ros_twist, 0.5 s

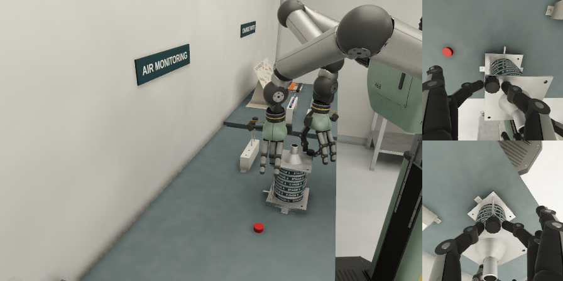R 340 -32 191, 8 3 -100, -50 86 -1, 28, tips 0 -23 145, 23 78 145, 0 23 146, -23 82 144. L 482 25 192, -9 -4 -100, -41 -91 7, 28, tips 0 24 145, 23 -87 142, 0 -22 146, -23 -88 140. Base. Camera 721 896 681, -2 -90 -43, -100 3 -1

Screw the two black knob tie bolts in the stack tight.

right_twist: {linear: {x: -0.002, y: 0.000, z: 0.002}, angular: {x: -0.17, y: -0.06, z: 2.10}}
right_gripper: {position: 0.030}
right_thumb: {thumb_x: 0.000, thumb_y: -0.002, thumb_z: 0.000}
right_index: {index_x: 0.000, index_y: 0.044, index_z: -0.027}
right_middle: {middle_x: 0.000, middle_y: 0.000, middle_z: 0.000}
right_ring: {ring_x: 0.000, ring_y: 0.039, ring_z: -0.028}
left_twist: {linear: {x: -0.001, y: 0.001, z: -0.003}, angular: {x: 0.18, y: 0.08, z: 2.09}}
left_gripper: {position: 0.030}
left_thumb: {thumb_x: 0.000, thumb_y: 0.000, thumb_z: 0.000}
left_index: {index_x: 0.000, index_y: -0.016, index_z: -0.012}
left_middle: {middle_x: 0.000, middle_y: 0.001, middle_z: 0.002}
left_ring: {ring_x: 0.000, ring_y: -0.024, ring_z: -0.017}
cmd_vel: {linear: {x: 0.000, y: 0.000}, angular: {z: 0.000}}
